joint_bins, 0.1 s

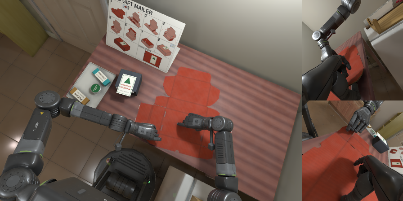R joints 59 41 -63 69 104 -78 -84, 495 -223 904, 4 1 -100, -19 98 0, 67, tips 16 -9 122, 15 102 124, 6 43 75, -10 40 66, -22 39 60. L joints 64 32 -93 110 56 -26 8, 354 -75 917, 7 -32 -95, -21 92 -32, 26, tips 16 -18 107, 16 -75 107, 6 -43 74, -10 -40 66, -21 -39 60. Torso joints 369. Base. Camera 273 -99 1870, 26 12 -96, 44 -90 1

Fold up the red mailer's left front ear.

128 128 128 128 128 128 128 137 128 128 128 128 128 128 128 128 128 128 128 128 128 128 128 133 121 129 127 130 118 133 68 128 128 128 128 128 128 128 128 128 128 128 128 128 128 128 128 128 128 128
